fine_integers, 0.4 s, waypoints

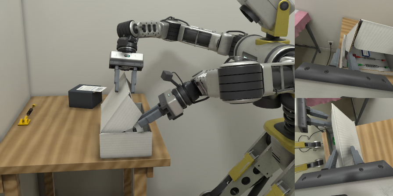R 508 -45 178, 8 51 -86, 99 1 10, 41. L 464 103 120, 83 -6 -55, -7 -100 0, 23. Base. Camera 562 1063 485, -11 -95 -29, -99 11 1
50759,-4483,17821,-19232,-19909,-6289,4139,46352,10277,12040,27350,-890,14775,2328,0,0,0

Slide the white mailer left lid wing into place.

50538,-4709,17308,-19269,-20158,-6525,4228,46975,13371,13887,26826,-4736,12647,24,0,-3,-1
